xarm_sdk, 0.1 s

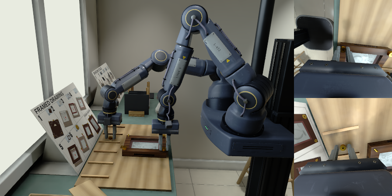R 629 -23 26, 0 0 -100, -99 10 0, 30. L 368 124 57, 0 0 -100, 100 1 0, 18. Base. Camera 422 1007 549, 3 -95 -30, -100 -3 2
right.set_servo_cartesian([629.0, -22.6, 26.0, -179.9, -0.2, -96.0])
right.set_gripper_position(230)
left.set_servo_cartesian([368.3, 123.9, 56.5, 179.9, 0.1, 90.4])
left.set_gripper_position(136)
base.move(0.0, 0.0, 0.0)

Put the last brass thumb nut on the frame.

right.set_servo_cartesian([628.9, -22.7, 25.9, -179.8, -0.2, -96.0])
right.set_gripper_position(0)
left.set_servo_cartesian([368.3, 123.6, 56.7, 180.0, 0.1, 90.4])
left.set_gripper_position(0)
base.move(0.0, -0.1, 0.0)
